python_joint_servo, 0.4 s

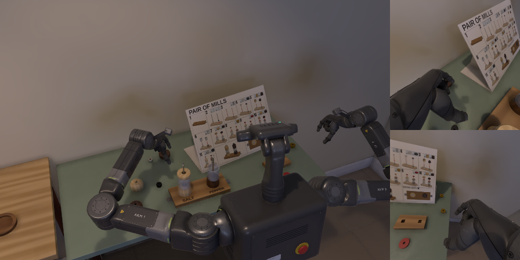R joints 144 110 -104 116 -89 80 -147, 370 -471 174, 11 37 -92, 95 -30 0, 44, tips 16 6 124, 15 87 126, 6 43 74, -10 41 66, -21 40 59. L joints 94 56 -74 99 93 -61 31, 545 178 142, -14 -37 -92, -95 33 1, 56, tips 15 2 124, 15 -95 126, 7 -44 74, -10 -41 64, -22 -40 58. Torso joints 202. Base. Camera -531 452 1164, 73 -27 -63, -36 -93 -2
right.servo_j([2.509, 1.915, -1.823, 2.016, -1.555, 1.398, -2.564])
right.gripper.move(0.044)
right.move_thumb(0.016, 0.006, 0.124)
right.move_index(0.015, 0.087, 0.126)
right.move_middle(0.006, 0.043, 0.074)
right.move_ring(-0.010, 0.041, 0.066)
right.move_little(-0.021, 0.040, 0.059)
left.servo_j([1.648, 0.976, -1.299, 1.732, 1.625, -1.062, 0.549])
left.gripper.move(0.056)
left.move_thumb(0.015, 0.002, 0.124)
left.move_index(0.015, -0.095, 0.126)
left.move_middle(0.007, -0.044, 0.074)
left.move_ring(-0.010, -0.041, 0.064)
left.move_little(-0.022, -0.040, 0.058)
torso.move(0.202)
base.move(0.000, 0.000, 0.000)

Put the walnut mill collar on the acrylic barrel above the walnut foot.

right.servo_j([2.508, 1.916, -1.825, 2.016, -1.555, 1.396, -2.565])
right.move_thumb(0.015, 0.006, 0.124)
right.move_middle(0.006, 0.044, 0.073)
right.move_ring(-0.010, 0.041, 0.065)
right.move_little(-0.022, 0.040, 0.059)
left.servo_j([1.581, 0.804, -1.374, 1.450, 1.431, -0.919, 0.675])
left.move_thumb(0.015, 0.001, 0.124)
left.move_index(0.015, -0.095, 0.125)
left.move_ring(-0.010, -0.041, 0.065)
left.move_little(-0.022, -0.039, 0.059)
